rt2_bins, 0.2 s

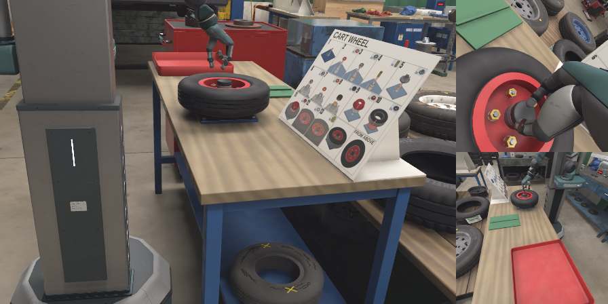R 127 -445 972, -3 13 -99, 14 -98 -13, 12, tips 15 27 124, 15 66 125, 6 43 74. Base. Camera -1316 -240 1261, 91 -16 -39, -16 -99 5

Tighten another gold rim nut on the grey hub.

0 102 117 124 113 129 116 223 128 128 128 128 128 128 128 128 128 128 128 128
